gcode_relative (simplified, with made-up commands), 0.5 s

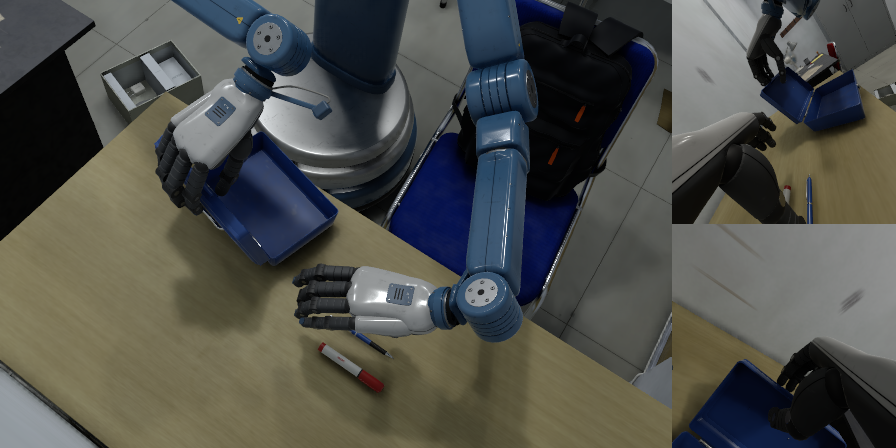R 794 259 209, 27 -5 -96, 95 -15 28, 40, tips 21 36 177, 30 97 178, 6 98 178, -18 98 173, -39 100 155. L 780 554 84, 15 -29 -95, -32 89 -32, 136, tips 21 21 173, 29 -177 156, 6 -152 177, -18 -154 170, -39 -148 145. Camera 1191 714 1177, -43 -23 -87, -57 82 7

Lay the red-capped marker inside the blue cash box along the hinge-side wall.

T1 G91 G1 X0.0 Y0.0 Z0.0 A0.0 B0.0 C0.0 S40.1
T2 G91 G1 X30.9 Y33.9 Z-11.6 A10.8 B-13.5 C-11.1 S136.3
T2 M100 (thumb) 0.0 -1.9 1.4
T2 M100 (index) 0.9 17.9 15.0
T2 M100 (ring) 0.1 1.6 1.9
T2 M100 (little) 0.0 0.6 1.0
